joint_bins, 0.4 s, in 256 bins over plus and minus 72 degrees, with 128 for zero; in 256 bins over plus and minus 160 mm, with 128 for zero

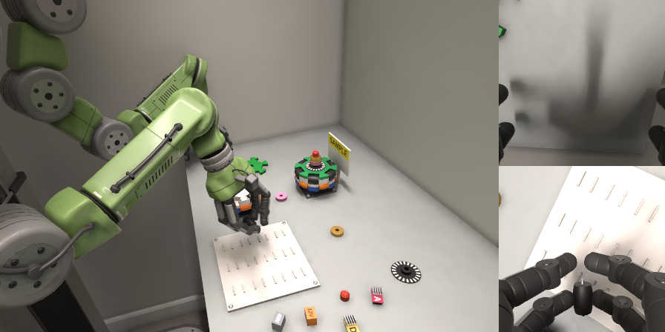R joints -39 -48 75 81 123 120 -34, 379 -47 81, 30 -11 -95, -85 -49 -22, 5, tips 18 -11 145, 18 10 144, -18 15 146, -18 -14 146. L joints 37 -26 48 90 122 146 87, 335 390 41, 0 0 -100, -100 -5 0, 122, tips 18 69 147, 18 -69 147, -18 -68 147, -18 69 147. Torso joints 721. Base. Camera 293 -544 513, 15 85 -51, 97 -24 -10

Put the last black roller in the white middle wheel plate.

114 129 119 139 146 105 121 10 128 128 128 128 128 128 128 128 128 128 128 128 128 128 128 128 128 128 128 246 128 128 128 128 128 128 128 128 128 128 128 128 128 128 128 128
